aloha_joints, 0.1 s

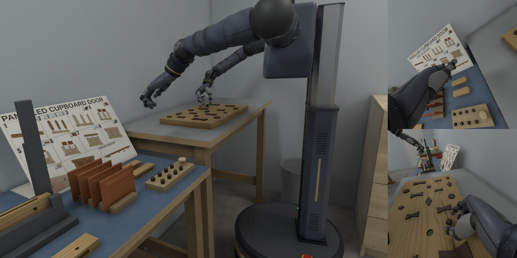R joints 80 62 -111 96 145 -38 -36, 454 -188 896, -41 46 -78, 74 68 1, 18, tips 15 24 124, 15 70 125, 7 44 74, -10 41 66, -22 40 59. L joints 61 89 -72 122 58 -52 44, 467 385 973, 0 0 -100, -100 0 0, 0, tips 64 -96 80, 23 -81 105, 5 -84 111, -13 -78 106, -32 -69 91. Torso joints 724. Base. Camera 92 1173 1133, 30 -91 -27, -95 -30 -5
[1.063, 1.545, -1.250, 2.133, 1.016, -0.911, 0.775, 0.00, 0.064, -0.096, 0.080, 0.023, -0.081, 0.105, 0.005, -0.084, 0.111, -0.013, -0.078, 0.106, -0.032, -0.069, 0.091, 1.403, 1.082, -1.932, 1.684, 2.522, -0.660, -0.633, 0.18, 0.015, 0.024, 0.124, 0.015, 0.070, 0.125, 0.007, 0.044, 0.074, -0.010, 0.041, 0.066, -0.022, 0.040, 0.059, 0.724, 0.000, 0.000, 0.000]

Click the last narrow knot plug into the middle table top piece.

[1.064, 1.545, -1.250, 2.134, 1.016, -0.912, 0.776, 0.00, 0.064, -0.097, 0.079, 0.023, -0.081, 0.105, 0.004, -0.084, 0.111, -0.013, -0.078, 0.106, -0.032, -0.069, 0.092, 1.404, 1.098, -1.939, 1.709, 2.511, -0.618, -0.611, 0.18, 0.015, 0.024, 0.124, 0.015, 0.070, 0.125, 0.007, 0.044, 0.074, -0.010, 0.041, 0.066, -0.021, 0.040, 0.058, 0.724, 0.000, 0.000, 0.000]
